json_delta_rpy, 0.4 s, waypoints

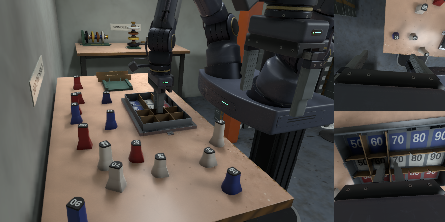R 387 -19 32, 1 0 -100, 0 -100 0, 22. L 341 400 229, 0 0 -100, 0 -100 0, 110. Base. Camera 644 700 364, -34 -85 -41, -93 35 5

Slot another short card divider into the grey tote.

{"right": {"position": {"x": 2.8, "y": -19.7, "z": 28.9}}, "left": {"position": {"x": -0.1, "y": 0.0, "z": -0.1}}}
